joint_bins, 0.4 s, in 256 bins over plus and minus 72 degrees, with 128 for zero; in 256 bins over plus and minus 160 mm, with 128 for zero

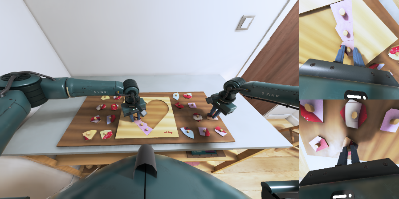R joints 93 66 -112 97 -91 71 -79, 446 -376 33, 0 0 -100, 94 35 0, 12. L joints 87 25 -103 99 -95 76 -83, 433 65 37, 0 0 -100, -38 93 0, 26. Torso joints 365. Base. Camera 111 -2 497, 71 -2 -70, -3 -100 0

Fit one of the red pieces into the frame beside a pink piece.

129 129 129 129 128 130 128 0 129 128 129 129 129 129 128 62 128 128 128 128
